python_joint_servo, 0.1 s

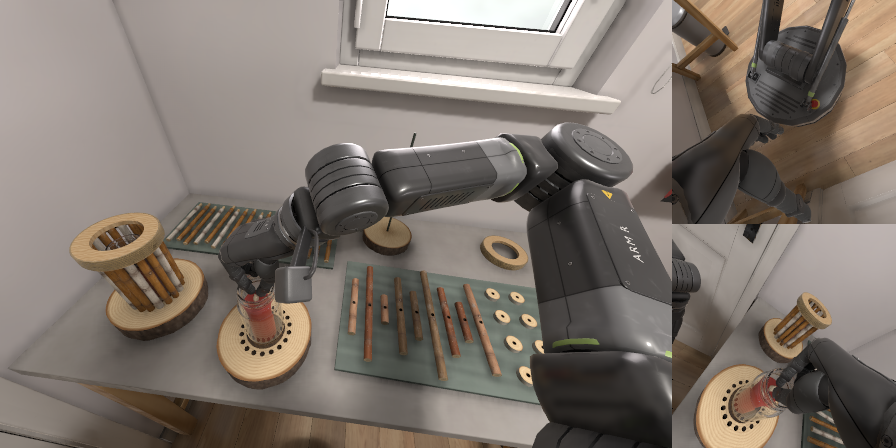R joints 120 44 -92 130 84 -56 39, 390 -29 953, 4 6 -100, 58 81 7, 0, tips 15 39 125, 16 55 126, 6 44 71, -10 41 63, -21 39 57. L joints 12 62 -43 138 51 -85 -54, 220 262 639, 16 45 -88, 38 79 48, 96, tips 15 12 123, 21 -106 124, 4 -106 125, -13 -107 122, -28 -104 102. Torso joints 179. Base. Head -24 32. Camera 159 -36 1269, 67 -35 -65, -40 -91 7
right.servo_j([2.095, 0.762, -1.611, 2.270, 1.472, -0.970, 0.682])
right.gripper.move(0.000)
right.move_thumb(0.015, 0.039, 0.125)
right.move_index(0.016, 0.055, 0.126)
right.move_middle(0.006, 0.044, 0.071)
right.move_ring(-0.010, 0.041, 0.063)
right.move_little(-0.021, 0.039, 0.057)
left.servo_j([0.212, 1.081, -0.746, 2.406, 0.886, -1.488, -0.942])
left.gripper.move(0.096)
left.move_thumb(0.015, 0.012, 0.123)
left.move_index(0.021, -0.106, 0.124)
left.move_middle(0.004, -0.106, 0.125)
left.move_ring(-0.013, -0.107, 0.122)
left.move_little(-0.028, -0.104, 0.102)
torso.move(0.179)
base.move(0.000, 0.000, 0.000)
head.move(-0.423, 0.558)

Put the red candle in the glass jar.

right.servo_j([2.111, 0.761, -1.595, 2.261, 1.505, -0.983, 0.671])
right.gripper.move(0.002)
right.move_thumb(0.015, 0.033, 0.125)
right.move_index(0.016, 0.061, 0.126)
right.move_middle(0.006, 0.043, 0.072)
right.move_ring(-0.010, 0.041, 0.065)
right.move_little(-0.021, 0.040, 0.057)
